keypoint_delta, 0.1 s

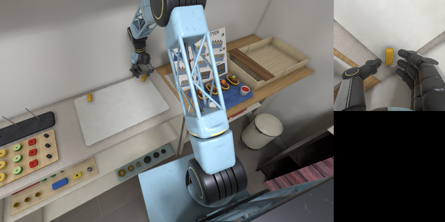R -158 699 799, -2 100 5, -96 -3 27, 41, tips 0 -33 176, 30 30 178, 0 32 178, -30 30 178. Camera 761, 0 82 57, 100 0 0

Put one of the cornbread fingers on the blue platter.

R500522499492500503509500499t500505500i500495500m500493500r500495500
